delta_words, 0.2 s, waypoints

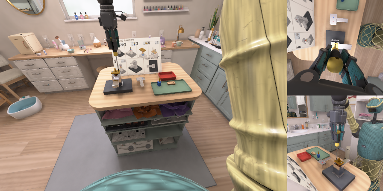R -173 162 636, 0 100 -1, -7 -1 -100, 31. Base. Camera 463, -1 65 76, 100 2 0

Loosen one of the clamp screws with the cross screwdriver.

R left 2 down 1 away 1 ccw 21 close 31 B500500500
